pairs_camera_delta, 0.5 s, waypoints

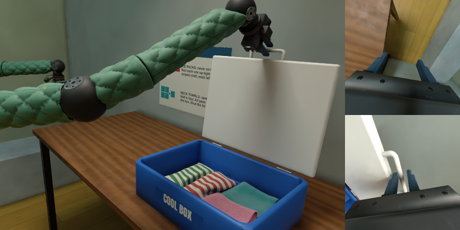R 327 -228 890, 63 35 70, 40 -91 9, 25. L -733 -106 1689, -4 96 28, -72 -22 66, 79. Camera 525, 3 -96 -27

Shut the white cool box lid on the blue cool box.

R: position x=+1 y=+2 z=+1 rotation rx=+0.0 ry=+0.1 rz=+0.0 | L: position x=+0 y=+0 z=+0
